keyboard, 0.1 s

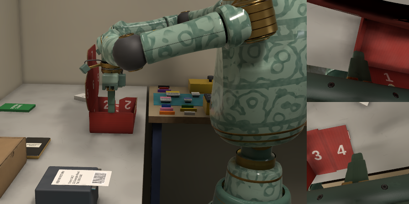R -127 379 1757, 0 100 0, 0 0 100, 0. L -126 378 1378, 0 100 0, 0 0 100, 0. Base. Camera 1260, 1 25 97, 100 -2 0

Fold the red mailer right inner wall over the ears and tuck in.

-
